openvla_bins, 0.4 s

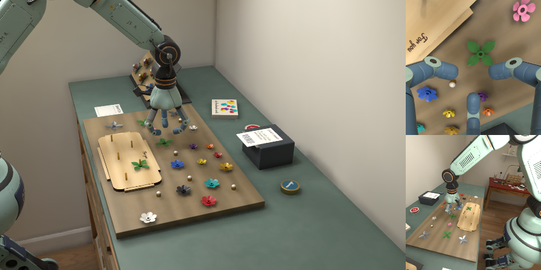R -108 -10 1423, -2 87 49, 76 -30 57, 41, tips 0 -28 133, 24 14 133, -25 14 132. Base. Camera 761, 1 -87 -49

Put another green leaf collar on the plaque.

131 133 139 128 130 128 73 128 128 128 128 128 128 128 128 128 128 128 128
